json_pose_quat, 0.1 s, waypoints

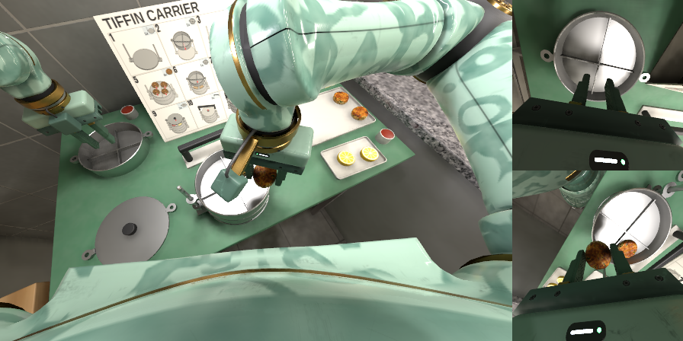R 294 -31 152, 0 -2 -100, 33 94 -1, 45. L 465 377 74, 0 0 -100, 37 -93 0, 29. Base. Camera 158 -5 436, 46 -4 -89, -8 -100 0
{"right": {"position": [0.294, -0.031, 0.152], "rotation": [0.001, 0.168, 0.986, -0.008], "gripper": 0.045}, "left": {"position": [0.465, 0.377, 0.074], "rotation": [0.001, 0.982, 0.188, -0.001], "gripper": 0.029}, "base": [0.000, 0.000, 0.000]}

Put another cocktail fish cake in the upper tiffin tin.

{"right": {"position": [0.279, 0.038, 0.132], "rotation": [0.001, 0.143, 0.990, -0.001], "gripper": 0.043}}
